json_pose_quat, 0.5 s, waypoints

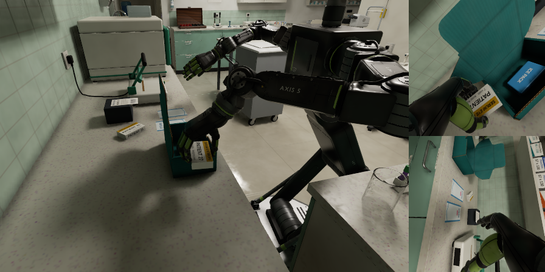R 480 -305 147, 64 -32 -70, 55 82 13, 96, tips 15 -12 123, 21 106 124, 4 106 125, -13 107 122, -28 104 102. L 509 311 108, -1 1 -100, -100 5 1, 49, tips 16 -14 125, 21 -79 125, 4 -78 125, -12 -78 121, -27 -76 109. Base. Camera 556 831 464, -10 -86 -50, -99 11 0
{"right": {"position": [0.480, -0.305, 0.147], "rotation": [0.383, 0.293, 0.874, -0.056], "gripper": 0.096, "thumb": [0.015, -0.012, 0.123], "index": [0.021, 0.106, 0.124], "middle": [0.004, 0.106, 0.125], "ring": [-0.013, 0.107, 0.122], "little": [-0.028, 0.104, 0.102]}, "left": {"position": [0.509, 0.311, 0.108], "rotation": [0.001, 0.691, -0.723, -0.007], "gripper": 0.049, "thumb": [0.016, -0.014, 0.125], "index": [0.021, -0.079, 0.125], "middle": [0.004, -0.078, 0.125], "ring": [-0.012, -0.078, 0.121], "little": [-0.027, -0.076, 0.109]}, "base": [0.000, 0.000, 0.000]}

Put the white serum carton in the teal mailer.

{"right": {"position": [0.480, -0.306, 0.146]}, "left": {"position": [0.534, 0.160, 0.114], "rotation": [-0.003, 0.753, -0.658, -0.007], "gripper": 0.035, "thumb": [0.015, -0.033, 0.122], "index": [0.020, -0.068, 0.123], "middle": [0.005, -0.072, 0.124], "ring": [-0.013, -0.075, 0.121], "little": [-0.028, -0.074, 0.109]}}
